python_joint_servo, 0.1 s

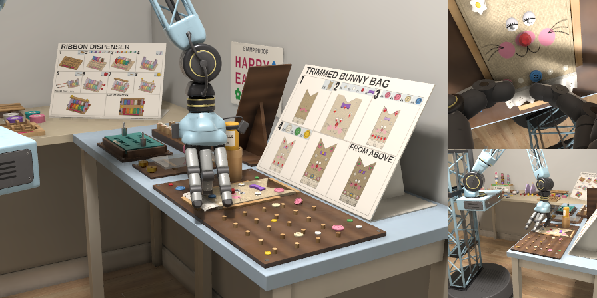R joints -16 35 -27 127 26 25 91, 556 -78 16, -3 -7 -100, -53 -85 8, 18, tips 0 -22 157, 30 121 160, 0 19 160, -30 125 157. Torso joints 476. Base. Camera -202 -1001 426, 64 72 -26, 75 -66 0
arm.servo_j([-0.281, 0.613, -0.464, 2.212, 0.462, 0.432, 1.588])
arm.gripper.move(0.018)
arm.move_thumb(0.000, -0.022, 0.157)
arm.move_index(0.030, 0.121, 0.160)
arm.move_middle(0.000, 0.019, 0.160)
arm.move_ring(-0.030, 0.125, 0.157)
torso.move(0.476)
base.move(0.000, 0.000, 0.000)

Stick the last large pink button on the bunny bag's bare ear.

arm.servo_j([-0.281, 0.616, -0.464, 2.212, 0.462, 0.430, 1.589])
arm.move_thumb(0.000, -0.022, 0.158)
arm.move_index(0.030, 0.126, 0.156)
